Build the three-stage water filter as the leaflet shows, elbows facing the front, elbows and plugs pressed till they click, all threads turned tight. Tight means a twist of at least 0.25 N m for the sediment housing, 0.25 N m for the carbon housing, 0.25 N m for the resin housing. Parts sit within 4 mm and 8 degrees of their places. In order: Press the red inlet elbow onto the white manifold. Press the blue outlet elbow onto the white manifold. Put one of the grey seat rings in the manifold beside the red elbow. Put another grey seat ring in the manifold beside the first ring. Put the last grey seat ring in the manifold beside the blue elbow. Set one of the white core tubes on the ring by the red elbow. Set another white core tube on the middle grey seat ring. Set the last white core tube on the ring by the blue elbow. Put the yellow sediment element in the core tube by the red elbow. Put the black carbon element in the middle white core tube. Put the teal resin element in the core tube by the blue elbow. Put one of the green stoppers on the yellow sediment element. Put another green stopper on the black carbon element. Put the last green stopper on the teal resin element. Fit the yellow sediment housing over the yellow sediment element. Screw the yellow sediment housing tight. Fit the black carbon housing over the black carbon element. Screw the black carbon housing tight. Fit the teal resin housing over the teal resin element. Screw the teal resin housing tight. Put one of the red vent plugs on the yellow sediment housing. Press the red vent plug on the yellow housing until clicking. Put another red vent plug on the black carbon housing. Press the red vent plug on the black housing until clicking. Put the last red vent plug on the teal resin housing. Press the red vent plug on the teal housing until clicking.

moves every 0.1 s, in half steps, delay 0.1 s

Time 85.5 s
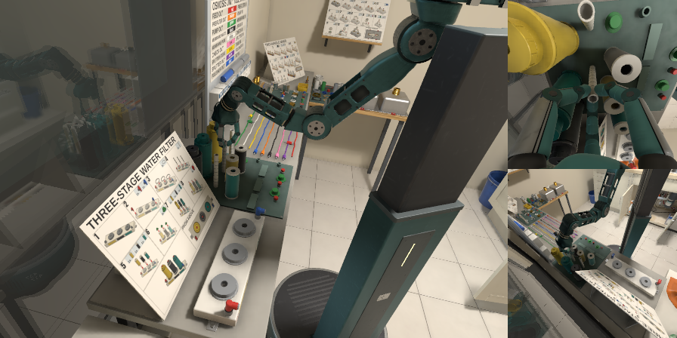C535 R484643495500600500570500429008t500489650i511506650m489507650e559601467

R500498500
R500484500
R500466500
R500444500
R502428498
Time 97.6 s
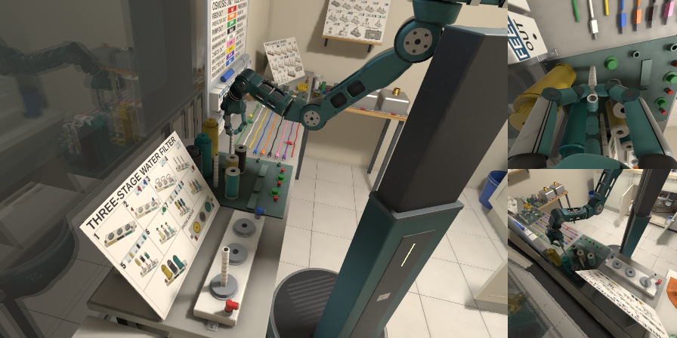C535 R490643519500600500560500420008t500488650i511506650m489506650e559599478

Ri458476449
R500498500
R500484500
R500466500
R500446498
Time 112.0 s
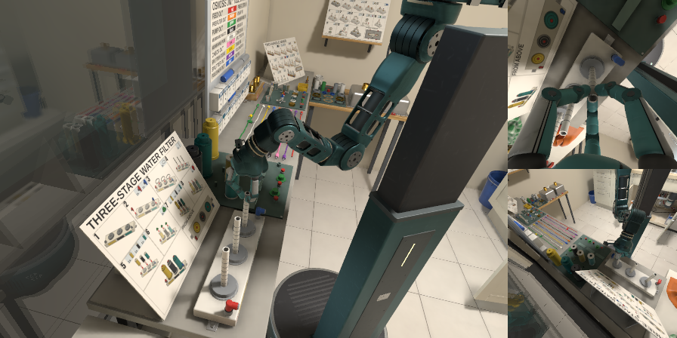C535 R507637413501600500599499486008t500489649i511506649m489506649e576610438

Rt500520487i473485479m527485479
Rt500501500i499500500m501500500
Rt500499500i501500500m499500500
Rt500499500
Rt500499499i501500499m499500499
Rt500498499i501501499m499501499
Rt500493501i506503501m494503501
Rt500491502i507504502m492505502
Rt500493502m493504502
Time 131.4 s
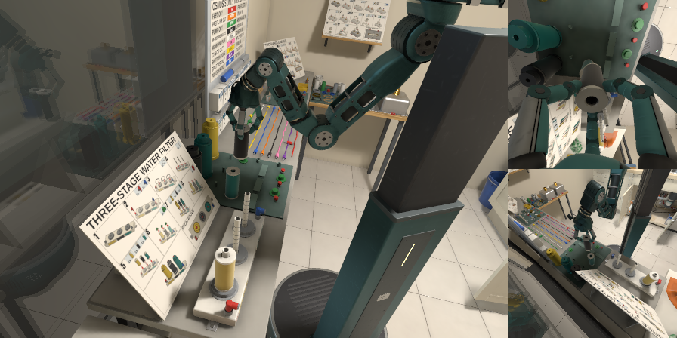C535 R500612463499600500582501442037t500473650i523513651m476514651e560603454

R502482393498472500500i463481474
R504482393498474500500i462481474
R504484393498474500500i462481474
R501484391498474500500i462481474
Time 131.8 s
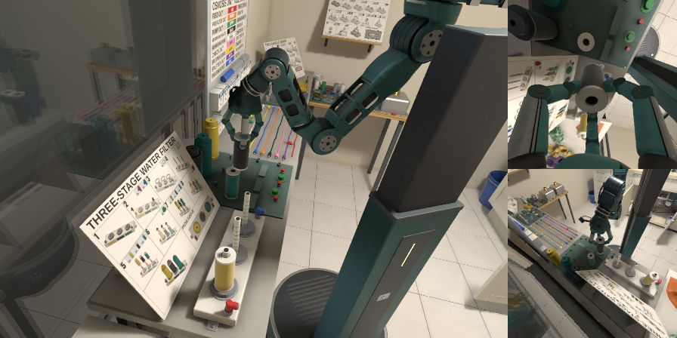C535 R501609443500600500590500457037t500473650i523513651m476514651e559601444

R501486391498472500500i462481474
R501486391498474500500i462481474
R502488393500474500500i462481474
R502488393500476500500i462482474
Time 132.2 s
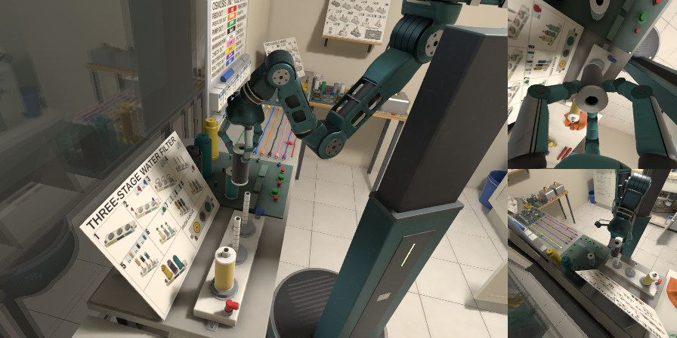C535 R501606418500600499597500477037t500473650i523513651m476514651e558598433

R502492395498478502500i462482474
R503500401498480502500i462482474
R503506415498482500500i462482474
R502516441498488500500i462482474
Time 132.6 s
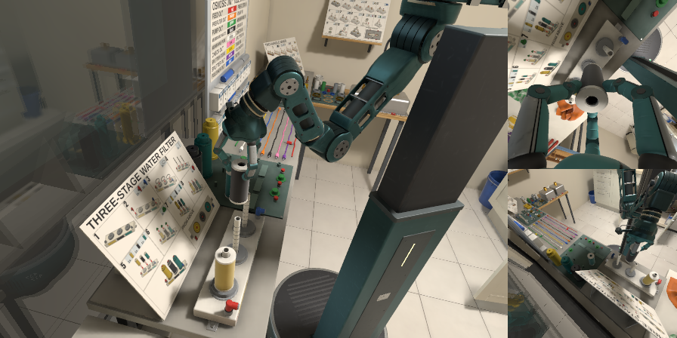C535 R501604397499600499600501493037t500473650i523513651m476514651e558594422

R500522468498494500500i462482474
R500518488i462482474
Ri462482474
Ri462482474
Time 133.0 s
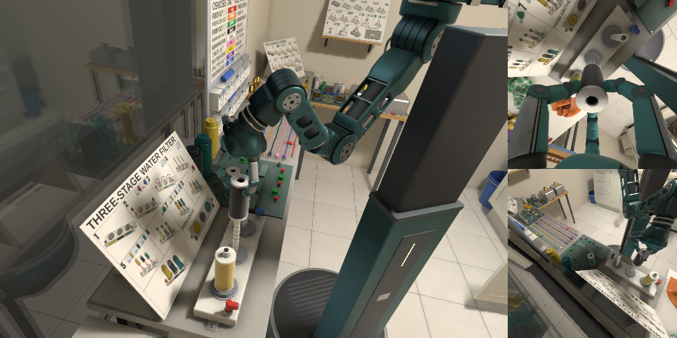C535 R502608388500600499600500499037t500473650i523513651m476514651e560593419

R500498500i462482474
Ri462482474m540477469
R502504500i462482474
R504508499i462482474
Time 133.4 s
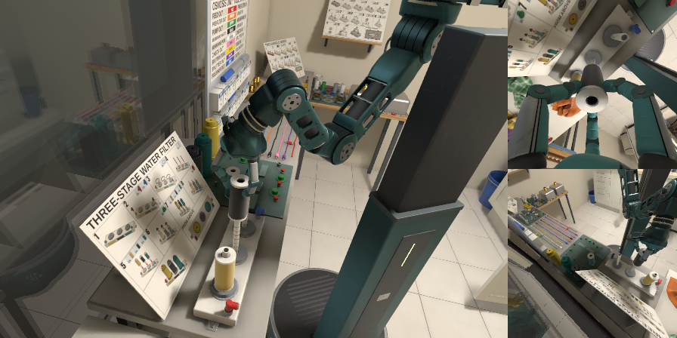C535 R502608388499600498600501499037t500473650i523513651m476514651e560593419

R504512499i462482474
R502514500i462483474
R500516502i462483474
R500516500i462483474
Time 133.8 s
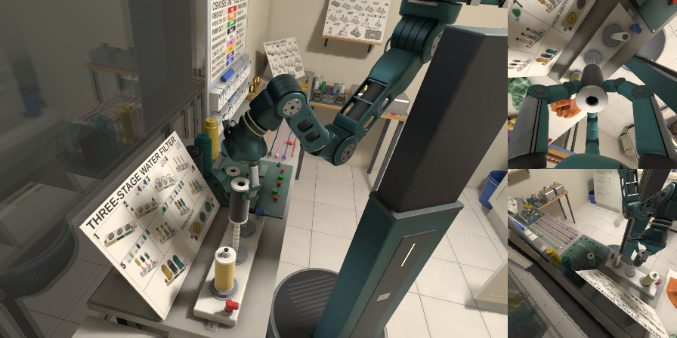C535 R502611388499600498600501499037t500473650i523513651m476514651e561594420

R500514500i462483474m540477468
R500514500i462483474
Ri462483474m541477468
Ri461483474
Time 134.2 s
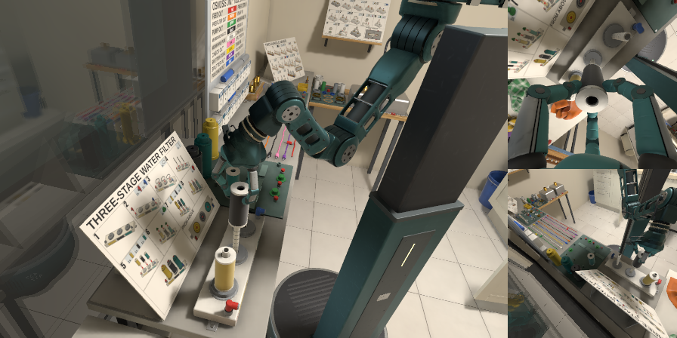C535 R502614388499600498600501499037t500473650i523513651m476514651e562596421

Ri461483473m541476467
Ri461483473
R500502500i461483474
R500514500i461483474
R502532502i461483474
R502550502i461483474
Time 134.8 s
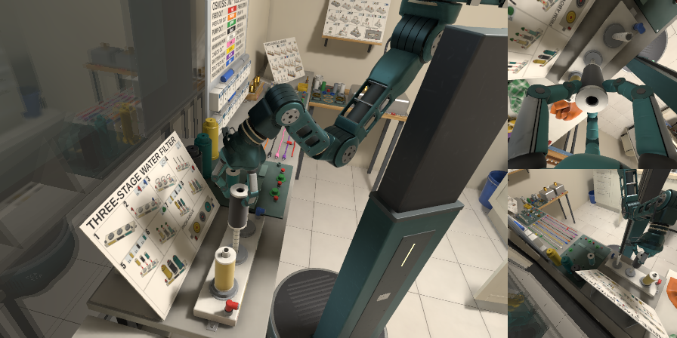C535 R502616388499600498600501499037t500473650i523513651m476514651e563596421

R500560500t499529485i461483474
R500568500i461483474
R500572500t499529485i461483474m541477468
R502570500t499529485i462483475
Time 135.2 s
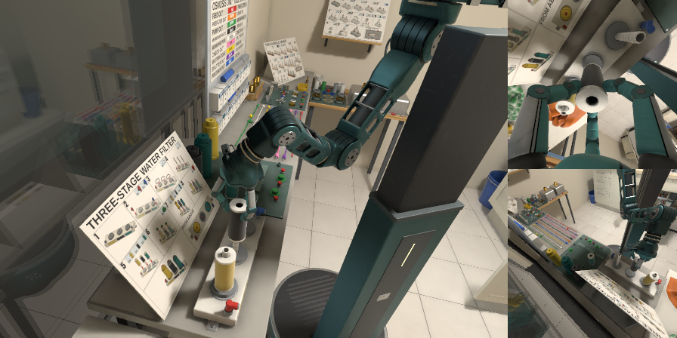C535 R502629388500600499600500499037t500473651i523513651m476514651e566600424

R502564500t499529485i462484475m540477469
R500550500i462484475
R500536500t499522490i471486483m532482479
R500518500t500508497i489495496m512493495
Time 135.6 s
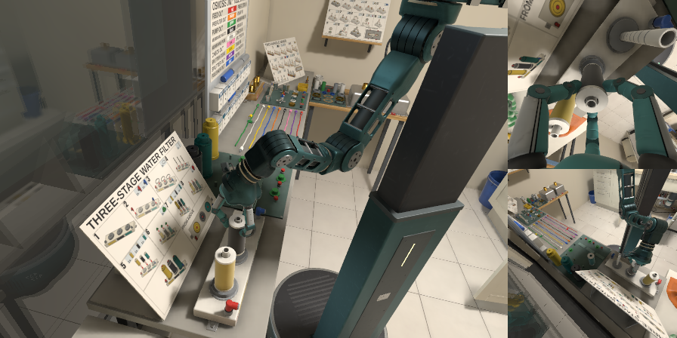C535 R502641388500600498600500499037t500473651i523513651m476514651e570603426

Rt500499500i500500501m500500501
Rt500499500i501500500m499500500
Rt500499500i501501500m499501500
Rt500499499i501501499m499501499
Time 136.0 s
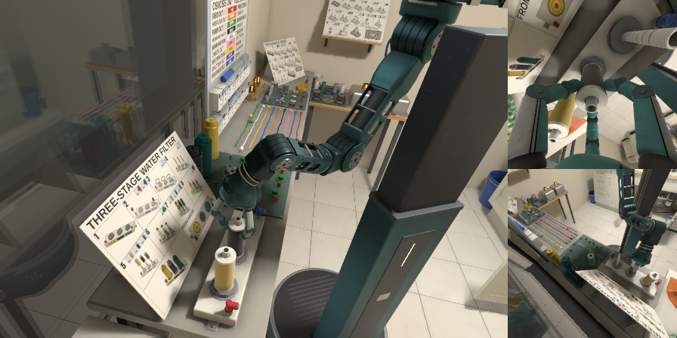C535 R502642388499600498600501499042t500471651i525514652m474515652e570604427

Rt500495500i505503500m496502500
Rt500492501i507504501m494503501
Rm495503501
Rt500497501
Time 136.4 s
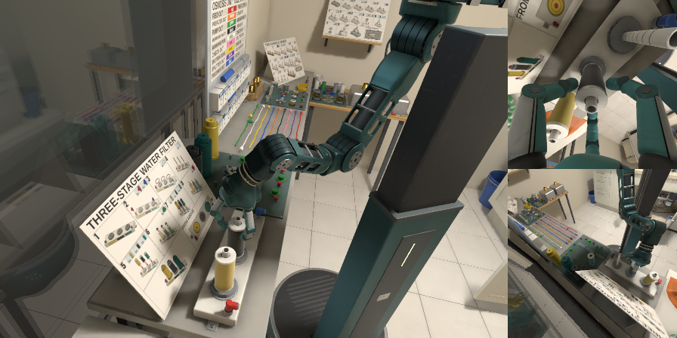C535 R502642388499600498600501499053t500465651i530517652m470518652e570604427

R500496500
R500480500
R500460502t500497500i502501500m498501500
R499436506
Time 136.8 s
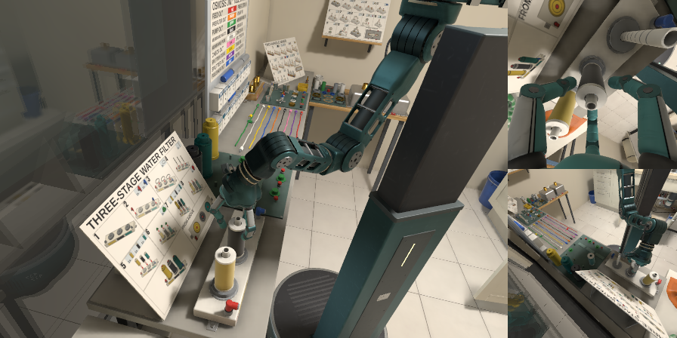C535 R502640388499600498600501499057t500463652i532518652m468519652e570603427

R498420514500502500500i502501500
R496418543500508500500
R494430572502514500500
R491450596502518500500
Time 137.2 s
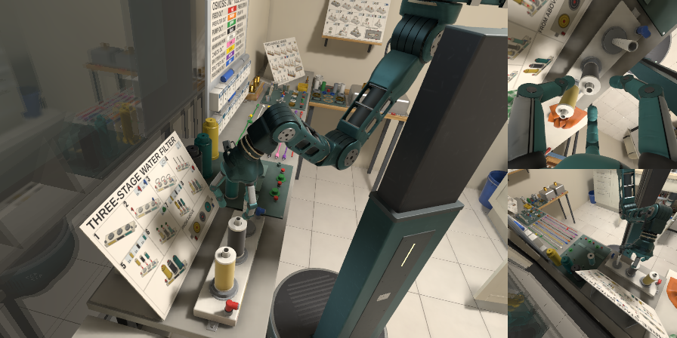C535 R502625394499600498600501495062t500460652i534520652m466520652e567601426

R488468607502520498500
R489486613502522498500
R487494613502524498500
R489504614502524500500
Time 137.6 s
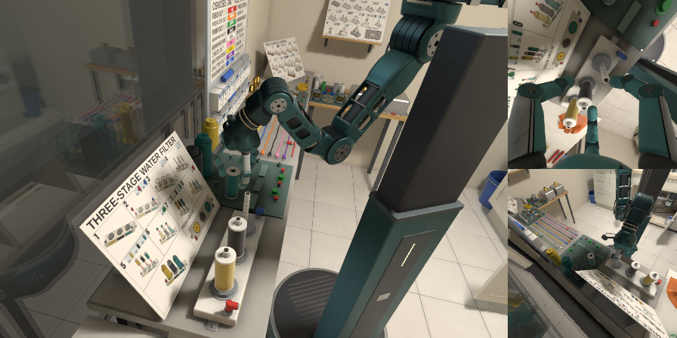C535 R499619415499600499598501481062t500460652i534520652m466520652e564602433

R489510613502524500500
R489516613502524500500
R489524609500524500500
R488538605500524500500
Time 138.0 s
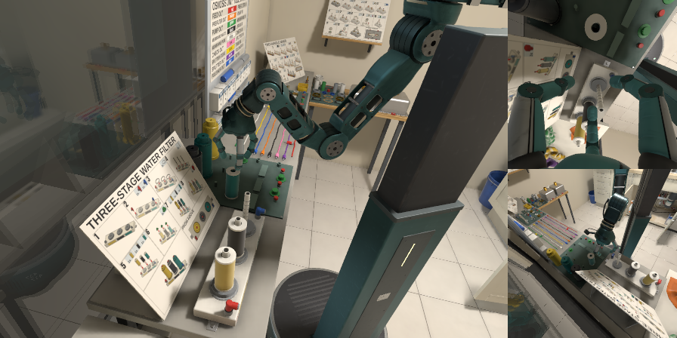C535 R497621438500600499593500464062t500460652i534520652m466520652e564604443

R491552596502522500500
R492564578502518500500
R495570555502512500500
R498564531502506500500
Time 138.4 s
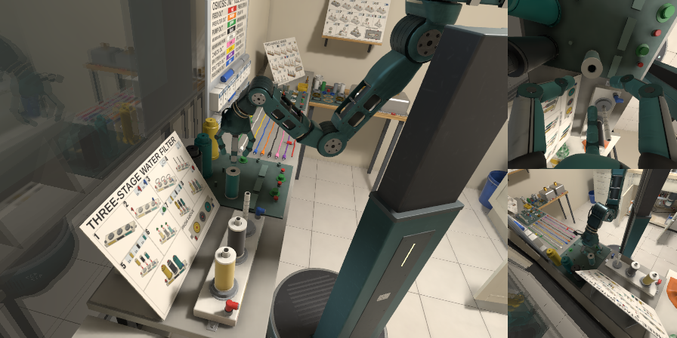C535 R495632456500600499587500451062t500460652i534520652m466520652e567607452

R500552514
R499530504500502502500
hold
hold
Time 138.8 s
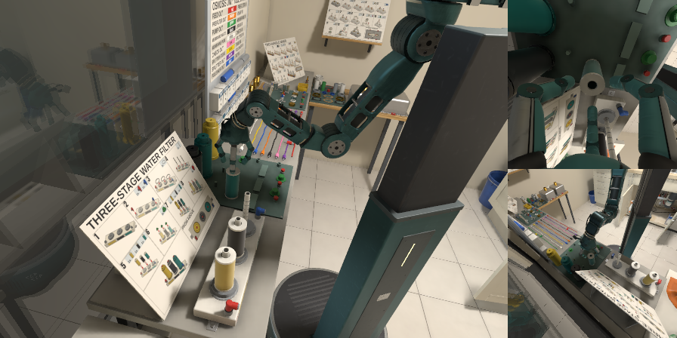C535 R495641459500600500586500449062t500460652i534520652m466520652e571609454

hold
R502522500
R502544500
R500554500
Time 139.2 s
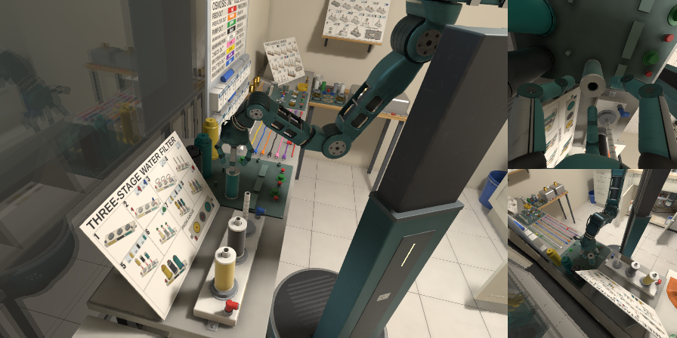C535 R495644459500600500586500449062t500460652i534520652m466520652e571609454

R498544500
R500526500
hold
hold
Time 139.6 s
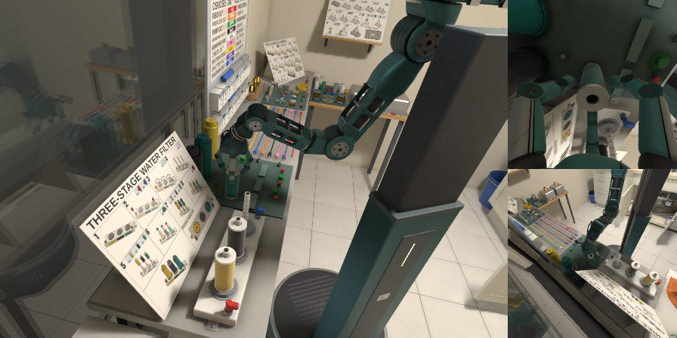C535 R495652459500600500586500449062t500460652i534520652m466520652e574610454

R500500500t500502500i498499500m502499500
Rt500508500i493496500m507496500
Rt500511500i490494500m510494500
Rt500502500i499499500m501499500
Rt500512496i484491494m516491494
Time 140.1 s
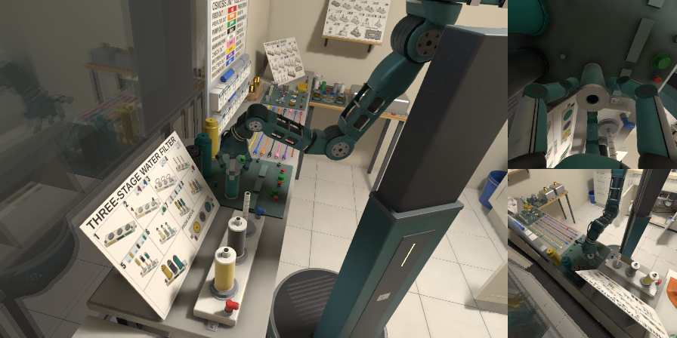C535 R495652459500600500586500449046t500469652i527516652m473516653e574611454

Rt500501500i498499500m502499500
Rt500503501i501500501m499501501
Rt500514495i481489491m520489491
Rt500532483i461477472m540477471
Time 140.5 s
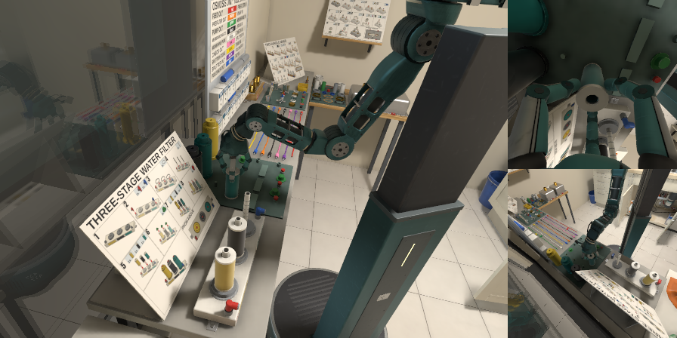C535 R495652459500600500586500449043t500471652i526515652m474515652e574611454

Rt500538475i454474459m547473458
Rt500533480i459477467m543475465
Rt500529483i462479472m540477470
Rt500528485i464479474m539478472
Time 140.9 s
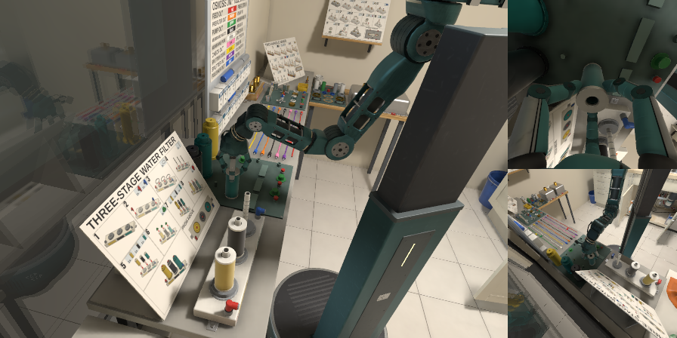C535 R495652459500600500586500449037t500474650i523513650m476514651e574611454

Rt500527485
Ri464480475
R500496500
R500484500
R500468498
R501450496500498500500i463480474m539478471
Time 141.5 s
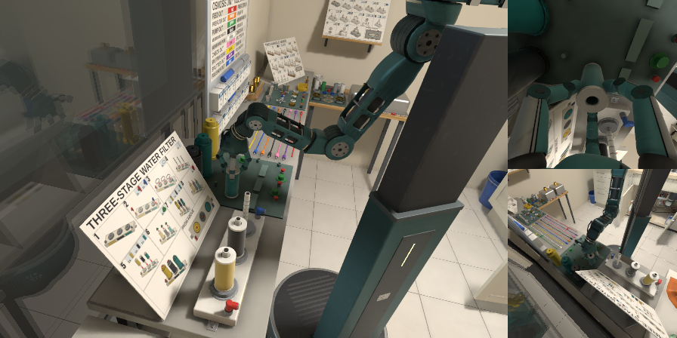C535 R495650459500600500586500449037t500474650i523513651m476514651e574610454

R503436494i463480475m539478471
R504420485500496500500i463481475m539478471
R507408475500492498500i463481474
R510406458500486498500i463481474
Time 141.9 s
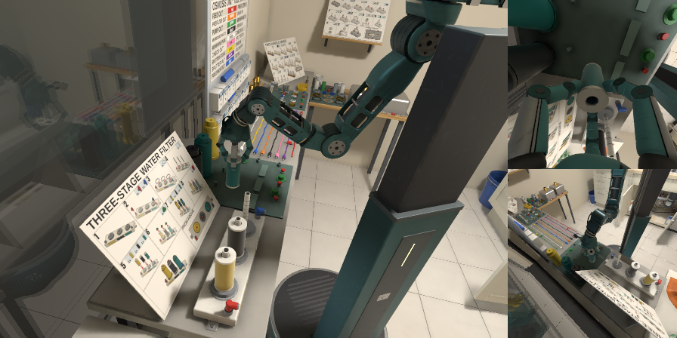C535 R495636457499600500587501451037t500474650i523513651m476514651e570609453

R515412446500482498500i463481474m540478470
R519422433500478500500t500528485i463481474m540478470
R522432424500476500500i463481474m540478470
R523442418498474498500i463481474m540478470
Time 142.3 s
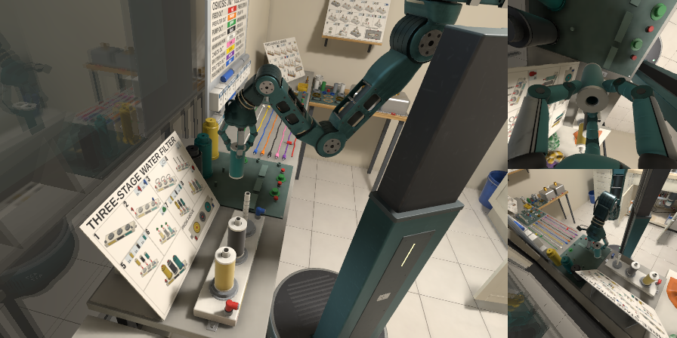C535 R498619446499600500593501463037t500474650i523513651m476514651e564605448

R525448414498472498500i463481474m540478470
R524454410498470498500i463481474m540478470
R524458408498468500500i463482474m540478470
R523468414498470500500i463482475m540478471
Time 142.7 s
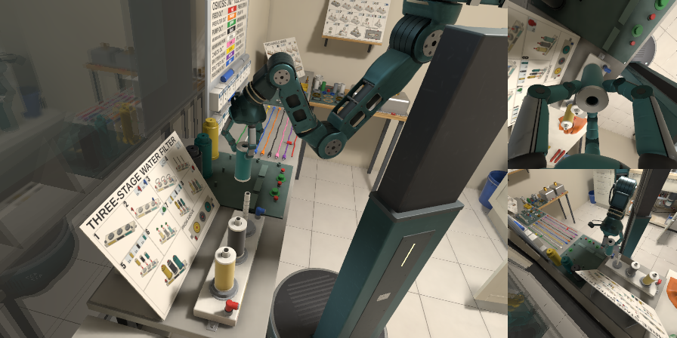C535 R503608428500600499598500483037t500474650i523513651m476514651e561602440

R520482427498476500500t500527486i463482475m540478471
R515504449498484498500i463482475m540478471
R508518473500490498500i463482475m540478471
R503518490i463482475m540478471
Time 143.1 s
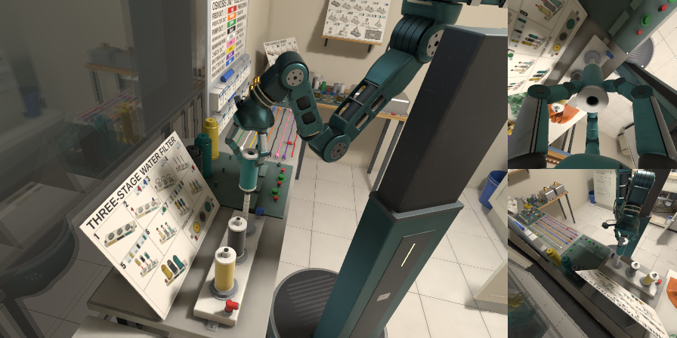C535 R507606414500600498600499498037t500474650i523513651m476514651e561600433

Ri463482475m540478471
R500500500498500500500i463483475m540478471
Ri463483475m539478471
Ri463483475m539478471
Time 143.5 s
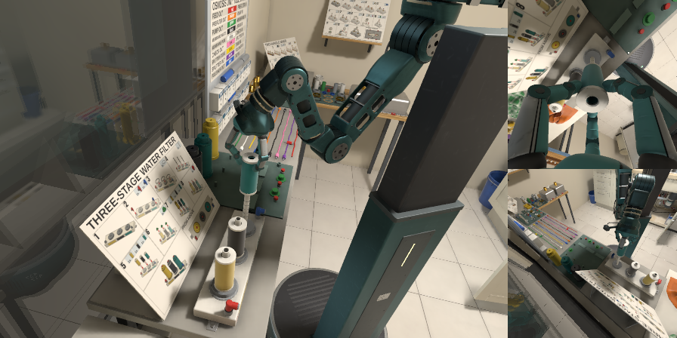C535 R507608413501600498600499499037t500474650i523513651m476514651e562601433

R500500502i463483475m540478471
R500504502i463483475m540478470
R500510500i462483475m540478470
R502514498i462483475m540478470
R502514498i462483475m540478470
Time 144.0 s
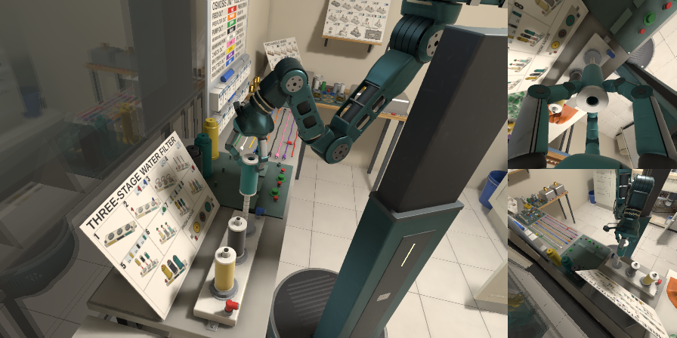C535 R507609414501600498600499499037t500474650i523513651m476514651e563601433

R500514500i462483475m540478470
R500514502i462483475m540478470
R500514502i462484475m540478470
R500514500i462484475m540478470
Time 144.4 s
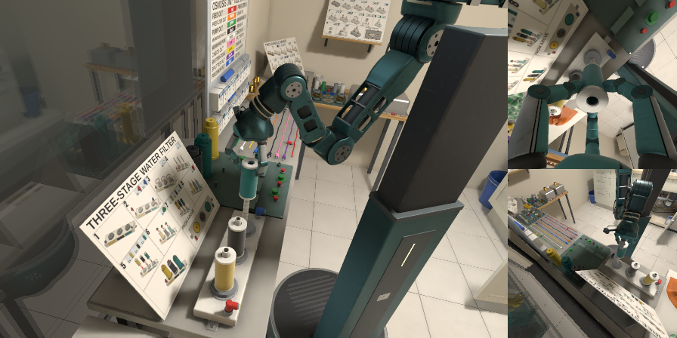C535 R507612413501600498600499499037t500474650i523513651m476514651e565603434

Ri462484476m540478470
Ri462484475m540478469
Ri462484475m540478469
Ri462484475m540478469
R500502502i462484475m541478469
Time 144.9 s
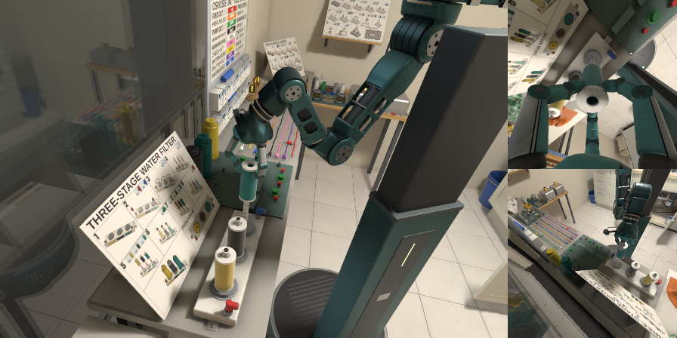C535 R507614413501600498600499499037t500474650i523513651m476514651e566604435

R500516502i462484474m541478468
R502532500i462484474m541478468
R502548500i462484474m541478468
R500560500i462484475m541478468
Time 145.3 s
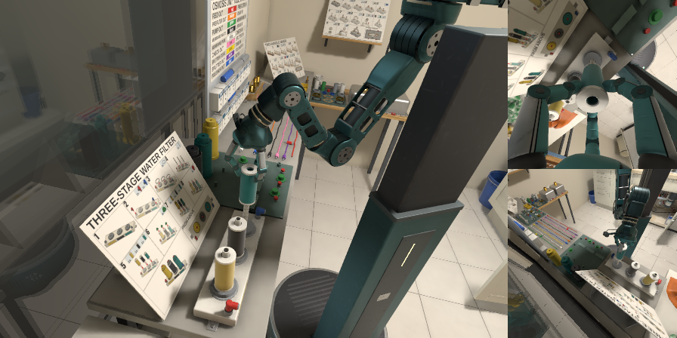C535 R507618413501600498600499499037t500474650i523513651m476514651e567605436

R500570500i461484475m541478468
R500572500i461484474m541478468
R500570500i461484474m541478468
R500562500i462484474m541478468
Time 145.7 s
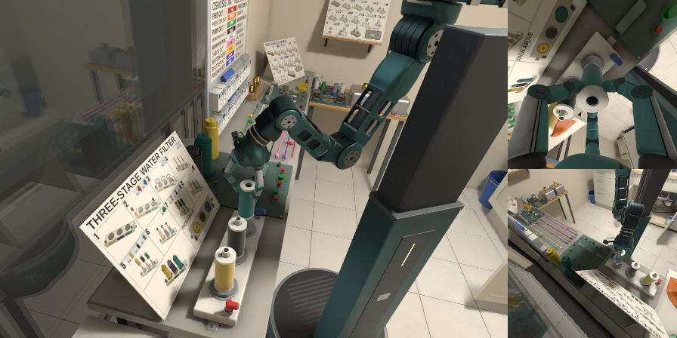C535 R507632413501600498600499499037t500474650i523513651m476514651e574609439

R500550500i462484474m541478468
R500536500t500521491i470486483m533482479
R500518500t500507497i489495496m513493495
R502506500t500499500i500500501m500500501
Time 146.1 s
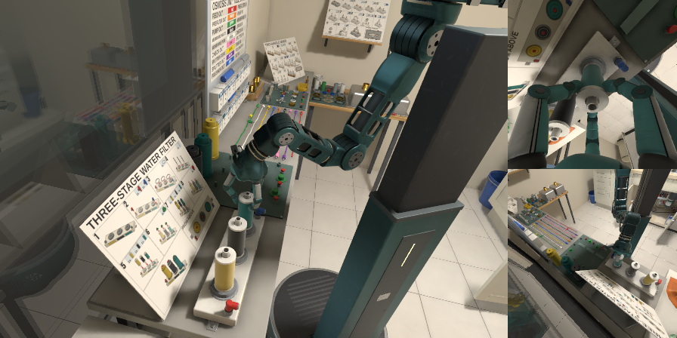C535 R507642413501600498600499499037t500473651i523513651m476514651e578611441

Rt500499500i501500500m499500500
Rt500499500i501501500m499501500
Rt500499499i501501499m499501499
Rt500494500i505503500m495503500
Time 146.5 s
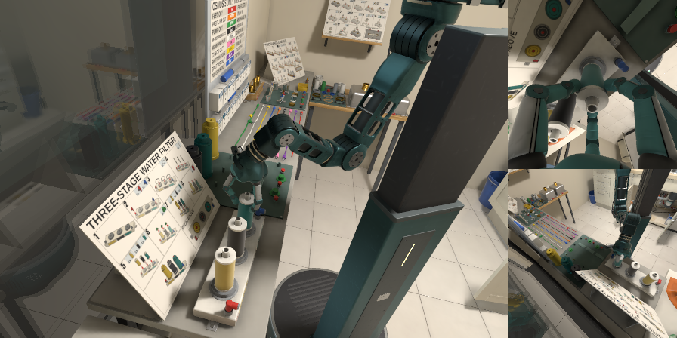C535 R507642413501600498600499499043t500471651i525514651m473515652e579611441

Rt500492501i507504501m494503500
hold
Rt500497501
R500496500t500499501
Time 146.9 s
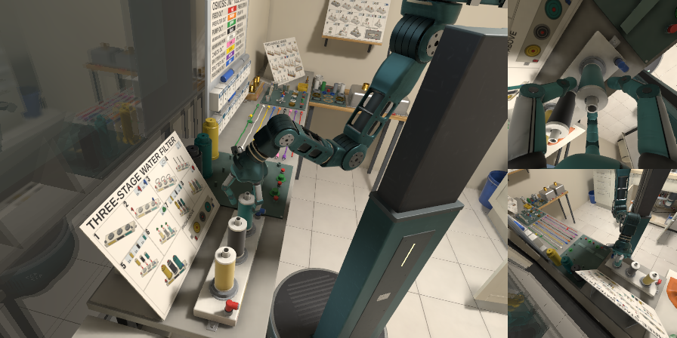C535 R507642413501600498600499499056t500463652i531518652m468518652e579611441

R500482500
R500464502t500502500i498499500m502499500
R503444510500506500500t500507500i493496500m507496500
R511432521500514500500t500503500i499499500m501499500
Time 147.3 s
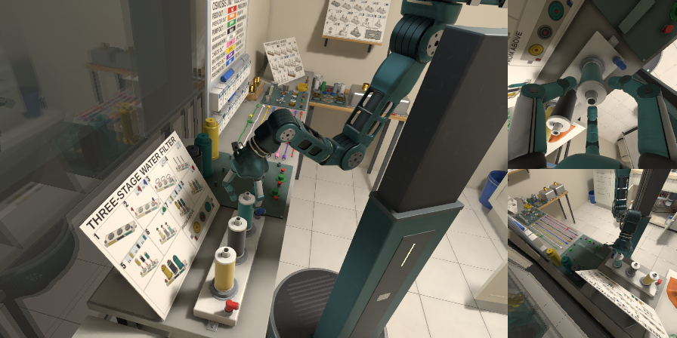C535 R507638414501600498600499499056t500464652i531518652m468518652e578611441

R527446553502534500500t500513496i484491494m516491494
R544470587502554498500t500501500i499499500m501499500
R557496607502568498500t500503501i498499501m502499501
R560510613502574498500t500500502i502501503m499501503
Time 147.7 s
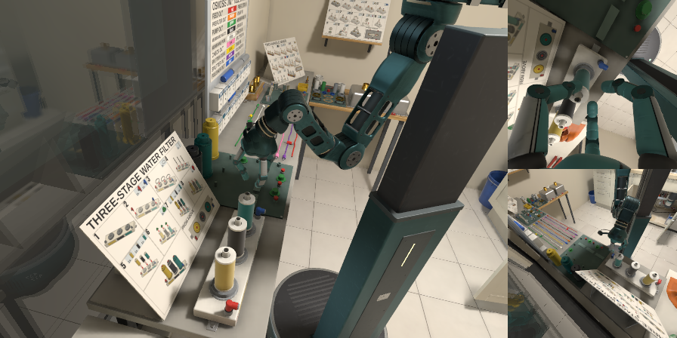C535 R514628426500600498596499472037t500472651i522513650m477513650e577611442

R560524611504578497500t500506499i492496498m508496498
R555534610504580499500t500525488i469482481m531482482
R553550604504578499500t500504499i494497498m505497498
R549564596502574500500t500494503i508505504m492505504
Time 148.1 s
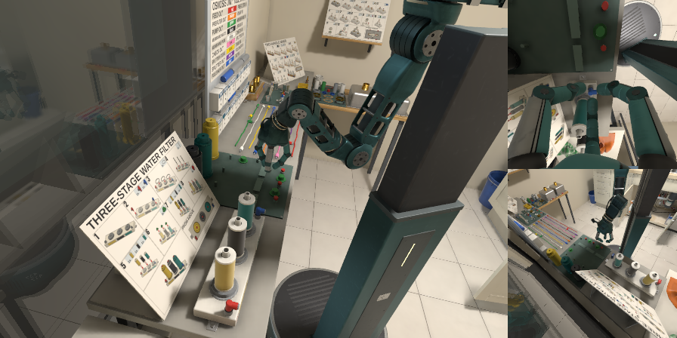C535 R525633448499600499567500426005t500486647i508504644m492505645e587615449

R543582581502564498500
R535594566502552498500
R522596543502534500500
R513586524502520500500
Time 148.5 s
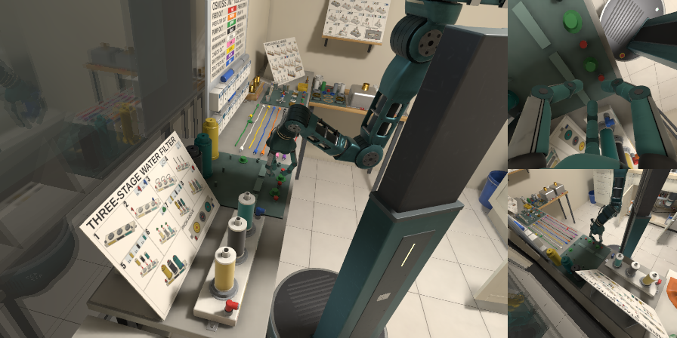C535 R533650464500600499531499405034t500474653i522513652m478513652e598617454

R505568509
R503550504502504500500
R500526500
hold
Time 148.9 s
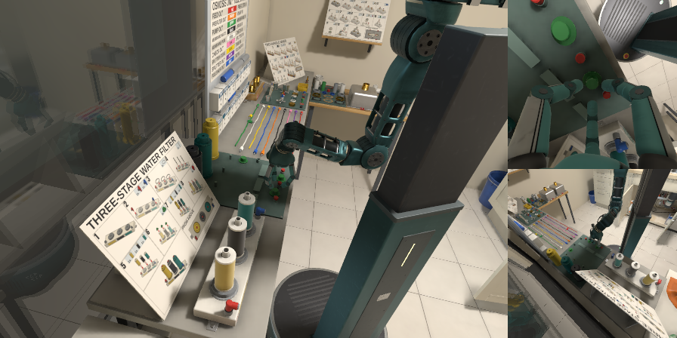C535 R535663466500600500525500403036t500474653i522513652m477513652e603617455

R500500500
hold
R500502500
R500518500
R500532500
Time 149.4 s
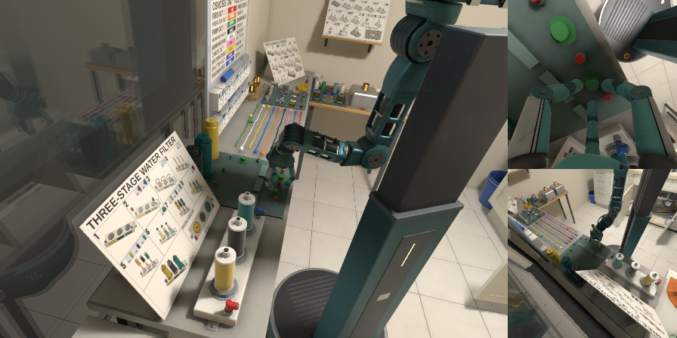C535 R534664466500600500525500403036t500474653i522513652m477513652e604617455

R500538500
R500532500
R500520500
hold
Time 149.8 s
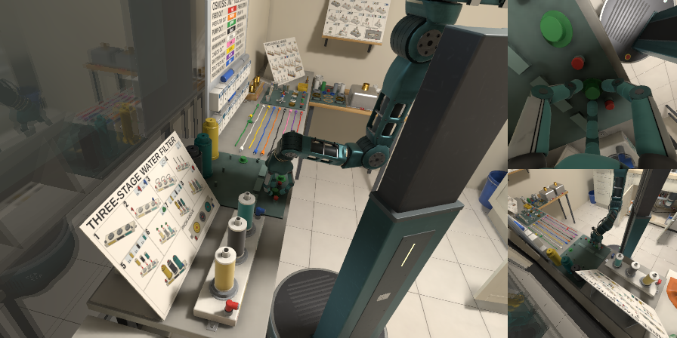C535 R534671466500600500525500403036t500474653i522513652m477513652e604617455

hold
Rt500503500i498499500m502499500
Rt500509500i493496500m507496500
Rt500504500i498499500m503498500
Rt500513494i484491492m516491492
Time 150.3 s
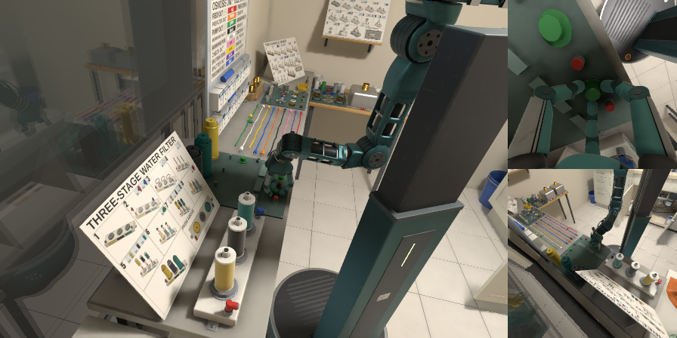C535 R534671466500600500525500403027t500479653i519511652m480511653e604617455

Rt500502500i498499500m502499500
Rt500501500
Rt500517491i478488487m522487487
Rt500534476i460477463m540477463
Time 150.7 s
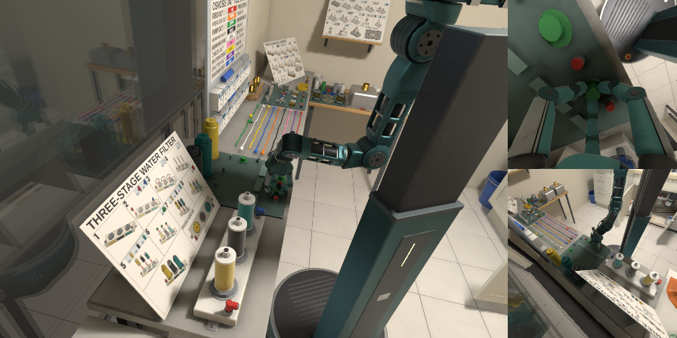C535 R534671466500600500525500403022t500482652i517510652m483510652e604617455

Rt500541466i455474446m546474446
Rt500539468i456474449m544474449
hold
Ri456475451
